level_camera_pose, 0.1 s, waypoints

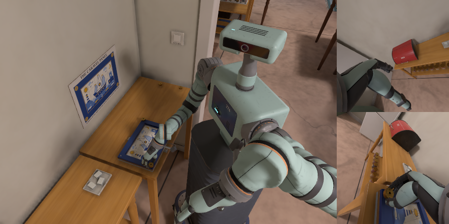R -90 1047 698, 0 100 -1, -83 -1 -55, 17, tips 8 23 104, 18 54 106, 3 51 104. L 68 517 219, 0 100 0, 95 0 31, 81, tips 13 10 103, 18 -89 104, 3 -90 105. Base. Camera 1092, 0 70 72, 100 0 0
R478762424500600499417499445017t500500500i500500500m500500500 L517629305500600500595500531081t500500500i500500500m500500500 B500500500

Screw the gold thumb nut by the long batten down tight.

R478762424500600500418500443016t500499500i500501500m500501500
